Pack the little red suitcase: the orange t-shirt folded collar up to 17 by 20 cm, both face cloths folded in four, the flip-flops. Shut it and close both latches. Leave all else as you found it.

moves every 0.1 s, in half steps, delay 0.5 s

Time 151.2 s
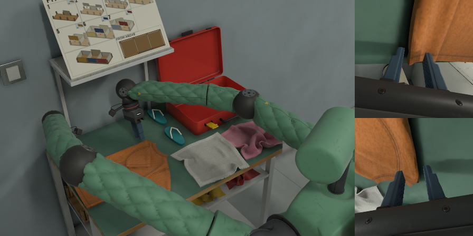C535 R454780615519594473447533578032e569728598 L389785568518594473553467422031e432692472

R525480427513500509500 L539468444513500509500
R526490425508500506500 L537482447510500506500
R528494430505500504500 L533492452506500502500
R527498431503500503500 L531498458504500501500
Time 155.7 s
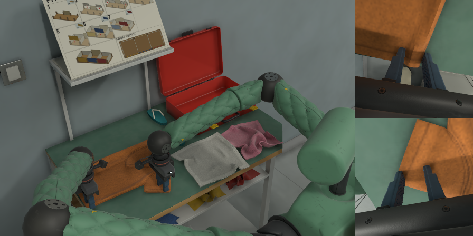C535 R480790548500600500444500583028e589720610 L413790529500600500556500417026e427684413

hold
hold
R502500501500500500493 L502500501500500500494
R500500503500500500490 L500500503500500500490
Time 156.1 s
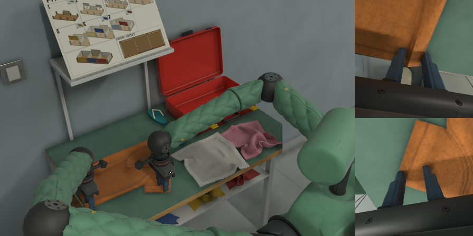C535 R480790548500600500444500583030e589720610 L413790529500600500556500417028e427684413

R499500504500500500490 L500502503
R499500504502500501490 L500500503498500499493
R499500504 L499500504
R499500504500500500497 L500502503500500500497
R498500506 L499502502
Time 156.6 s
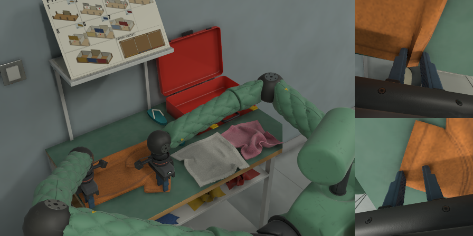C535 R480790549501600500444500583020e589720610 L413790529500600500556501417018e427684413

R498500506500500500495 L499500502500500500495
R499500504 L499500504
R499500504 L499502504
hold
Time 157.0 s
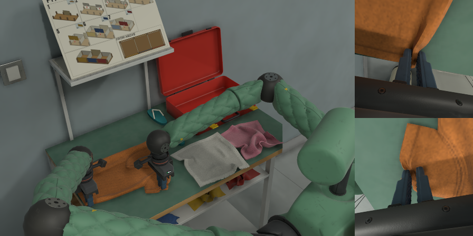C535 R479790549500600501444500583004e589720610 L413790530500600500556500417005e427684414

hold
hold
hold
hold
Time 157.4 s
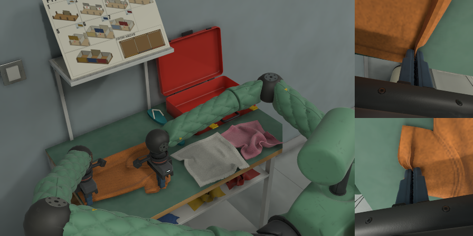C535 R478790550501600500444500583002e589720610 L412790531500600500556500417003e427684415

R500488503498500499500 L500494500498500499500
R499476504497500497500 L500486500495500496500
R496460507494500498500 L500476503493500496500
R495448509491500495500 L502468504491500495500
R493446515490500494500 L502468504491500495500
R490454518490500494500 L499476504490500494500
R485460524490500494500 L496482505488500492500
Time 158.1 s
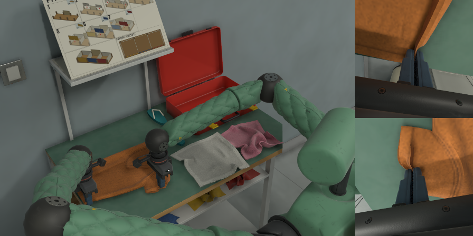C535 R478789551501600499444501583002e589720610 L412790531501600499556499417003e427684416

R481462529490500494500 L496484507488500492500
R479464534490500494500 L498484509490500494500
R479466537489500491500 L497484510490500494500
R476470540488500492500 L495486509488500492500
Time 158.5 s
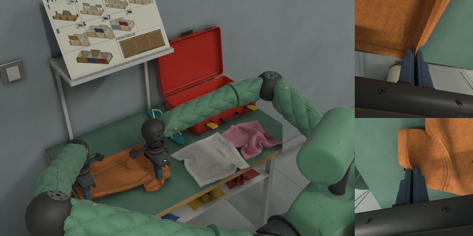C535 R476781553504600494445507583002e589718610 L412785532504600494555493417003e427682418

R475476542490500494500 L495490509488500492500
R475486542490500494500 L495492509488500492500
R475494539488498492500 L496494507488500492500
R476502537488500492500 L496498507487500491500
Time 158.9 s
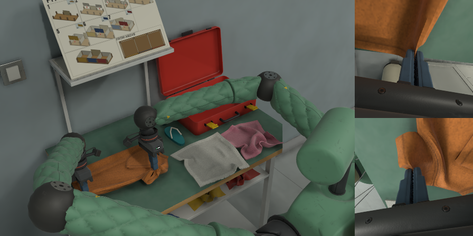C535 R472773559509599486445516582002e587718609 L410782534509599486555483418003e428680425

R476508540488500492500 L496498507487500491500
R476514540487500491500 L498500509487500491500
R476518540487500491500 L498500509488500492500
R477522536488500492500 L496504507487500491500
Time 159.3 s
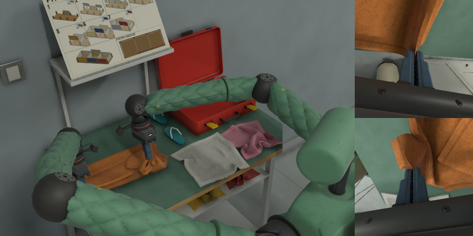C535 R467769568515597478446526580002e583719607 L409781536515596478554474420003e428680432

R479524534488500492500 L496504507487500491500
R481526531488500492500 L498506509487500491500
R484528528489500491500 L499508507488500492500
R486532525489500491500 L499512504488500492500
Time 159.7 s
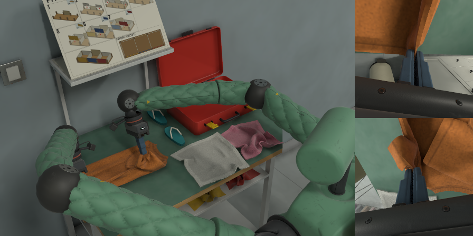C535 R461771576521593469448537577002e577723603 L408781537521593469552463423003e428681440

R488536524488500492500 L499514504488500492500
R490534518491500495500 L499514504490500494500
R495526512494500495500 L500510503493500496500
R500510506
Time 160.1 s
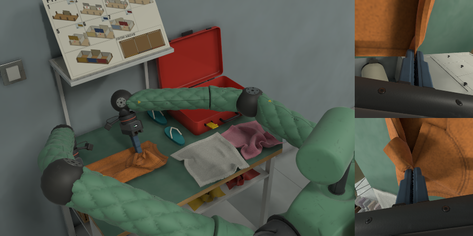C535 R455777585527587460451548573002e567731597 L406783540527587460548451427003e429684451

hold
hold
hold
L501498498498500499500
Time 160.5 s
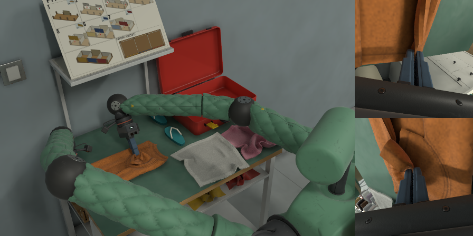C535 R452784589531583454454556569002e561736592 L406786541531583454546444431003e429687456

hold
R503496500502500501510 L502496501502500501510
R500492503505500504500 L499490504506500505507
R498490509509500508514 L498490506511500509512
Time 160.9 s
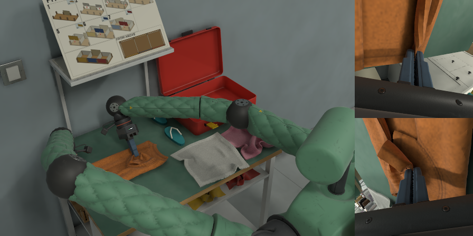C535 R452785590532582453455557568002e560737591 L406787541532582453546443432003e429688457

R495492509517500511500 L498494509517500511500
R495494509520500514500 L497498510522500514500
R497496510520500514500 L495498509524500515500
R497498513520500514500 L495498509523500517500
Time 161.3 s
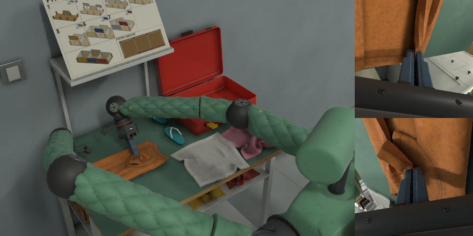C535 R452786590532582453455557569002e560737591 L405787541532582453546443432003e429688457

R495498512520500514500 L494498510523500517500e498500487
R493496515521500515500 L493496515522500514500
R490494518521500515500e495482496 L491496516519500511500
R489492519518500513500e489484491 L491496516513500509500
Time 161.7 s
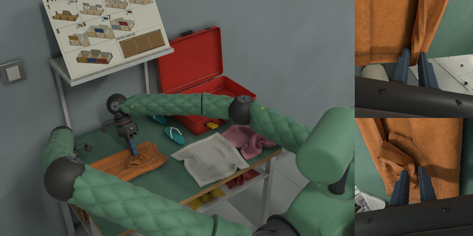C535 R450785592526589462451546574016e562733593 L404787543526589462549454426015e428686452

R490492518515500510500e485498490 L490496515511500509500
R495494512509500505500e485506487 L495496512
L499496504503500503500
R502496501502500501500
